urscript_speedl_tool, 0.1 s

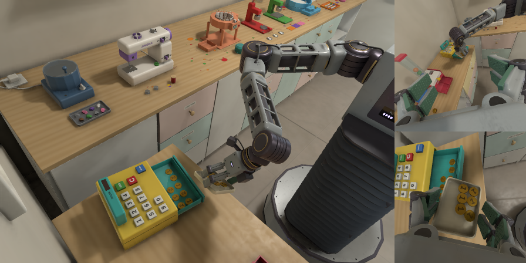R 124 697 477, -47 87 15, 84 39 37, 89. L 542 435 325, -84 47 29, 33 1 94, 112. Camera 818, 6 72 70, 100 -8 0

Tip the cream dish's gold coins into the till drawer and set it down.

speedl(in_tool([0.058, -0.098, 0.014, -0.08, -0.37, 0.72]), a=5) # right
rq_move(74) # right
speedl(in_tool([0.002, 0.002, 0.002, 0.00, 0.00, 0.00]), a=5) # left
rq_move(0) # left
